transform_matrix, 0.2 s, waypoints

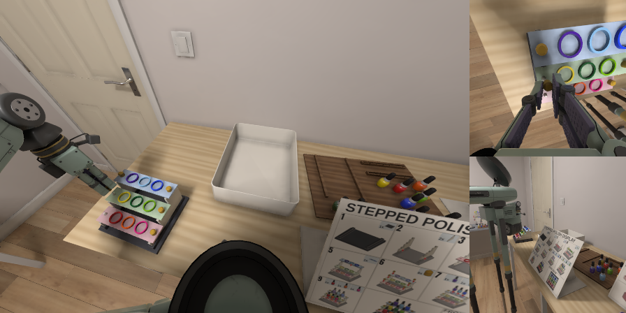R 478 414 940, -3 -17 -99, -39 -91 17, 14. Base. Camera 236 4 1347, 69 3 -73, 5 -100 0
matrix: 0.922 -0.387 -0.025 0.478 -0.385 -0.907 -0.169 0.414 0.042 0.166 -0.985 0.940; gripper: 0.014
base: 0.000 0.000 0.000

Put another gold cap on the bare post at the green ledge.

matrix: 0.921 -0.388 -0.024 0.480 -0.386 -0.908 -0.164 0.416 0.042 0.160 -0.986 0.930; gripper: 0.000
